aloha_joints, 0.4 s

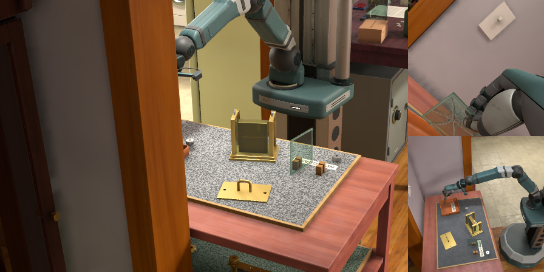R joints 0 33 75 9 -5, 818 11 167, 44 -5 -89, 90 7 44, 0, tips 15 38 124, 20 52 125, 5 52 125. Torso joints 479. Base. Camera 2008 1218 897, -69 -58 -43, -62 78 -5
[0.002, 0.573, 1.306, 0.158, -0.085, 0.00, 0.015, 0.038, 0.124, 0.020, 0.052, 0.125, 0.005, 0.052, 0.125, 0.479, 0.000, 0.000, 0.000]

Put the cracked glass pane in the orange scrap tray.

[0.011, 0.606, 1.311, 0.103, -0.086, 0.00, 0.016, 0.052, 0.119, 0.020, 0.044, 0.121, 0.004, 0.048, 0.123, 0.479, 0.000, 0.000, 0.000]
